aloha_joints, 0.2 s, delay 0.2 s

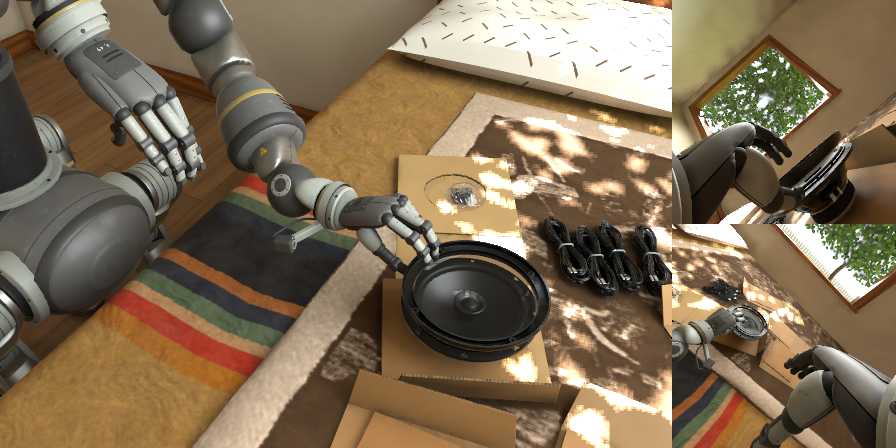R joints 83 48 -68 133 -145 93 -106, 573 -122 283, 0 0 -100, 100 0 0, 81, tips 13 -10 103, 18 89 104, 3 90 105, -11 90 102, -24 88 86. L joints 55 6 -48 50 -103 -36 135, 796 45 91, 83 -7 -56, -55 5 -83, 36, tips 13 -13 104, 20 -62 105, 4 -62 105, -9 -35 52, -18 -34 47. Torso joints 158. Camera 987 -483 629, -38 66 -65, 87 49 -1
[0.956, 0.109, -0.831, 0.870, -1.805, -0.633, 2.351, 0.45, 0.013, -0.013, 0.104, 0.020, -0.062, 0.105, 0.004, -0.062, 0.105, -0.009, -0.035, 0.052, -0.018, -0.034, 0.047, 1.445, 0.843, -1.185, 2.324, -2.528, 1.619, -1.851, 1.00, 0.013, -0.010, 0.103, 0.018, 0.089, 0.104, 0.003, 0.090, 0.105, -0.011, 0.090, 0.102, -0.024, 0.088, 0.086, 0.158]

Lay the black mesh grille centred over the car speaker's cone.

[0.825, 0.164, -0.755, 1.121, -1.718, -0.589, 2.149, 0.70, 0.013, -0.004, 0.104, 0.020, -0.073, 0.105, 0.005, -0.073, 0.105, -0.009, -0.034, 0.055, -0.018, -0.034, 0.049, 1.446, 0.844, -1.185, 2.325, -2.528, 1.619, -1.851, 1.00, 0.013, -0.010, 0.103, 0.018, 0.089, 0.104, 0.003, 0.090, 0.105, -0.011, 0.090, 0.102, -0.024, 0.088, 0.086, 0.158]
